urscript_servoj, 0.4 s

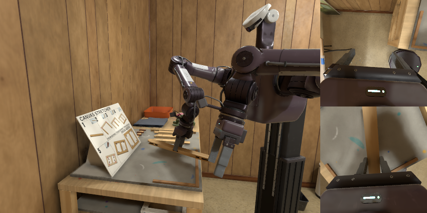R joints 107 17 -122 116 -74 -6 57, 410 -119 92, 19 -24 -95, -78 -62 0, 35. L joints 110 71 -101 127 -84 -9 -60, 452 292 212, 34 5 -94, -38 -90 -19, 110. Torso joints 791. Base. Camera 703 688 444, -24 -96 -17, -97 24 0
servoj([1.8721, 0.2996, -2.1281, 2.0217, -1.2948, -0.1056, 0.9885]) # right
rq_move(173) # right
servoj([1.9116, 1.2434, -1.7584, 2.2087, -1.4589, -0.1524, -1.0503]) # left
rq_move(0) # left
set_torso([0.791])
set_base([0.000, 0.000, 0.0000])

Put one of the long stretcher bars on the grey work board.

servoj([1.9073, 0.1963, -2.1582, 1.9859, -1.2768, 0.0375, 1.3336]) # right
rq_move(254) # right
servoj([1.9114, 1.2425, -1.7584, 2.2085, -1.4584, -0.1526, -1.0499]) # left
set_base([0.000, 0.000, 0.0002])
